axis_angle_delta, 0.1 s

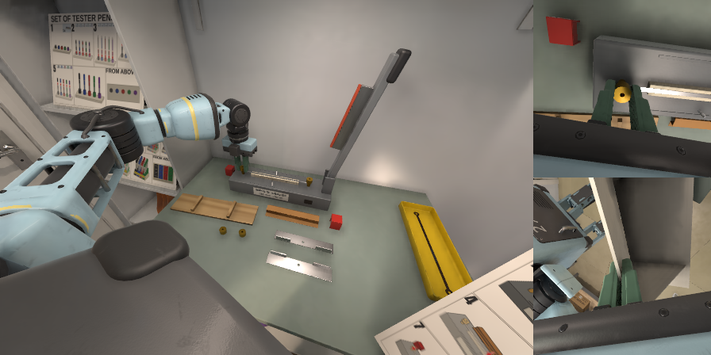R 353 -312 281, -41 28 -87, 72 -49 -50, 3. L 559 453 88, 2 -1 -100, 24 -97 1, 19. Base. Head 37 39. Camera 173 51 486, 62 46 -63, 60 -80 0

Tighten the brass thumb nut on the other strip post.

right position: 0.0 0.0 0.1; rotation: 0.45 0.89 -0.01 0.3; gripper: 0.0
left position: 0.0 0.1 0.0; gripper: 3.5
base: 0.0 0.0 0.0
head: -0.1 0.0
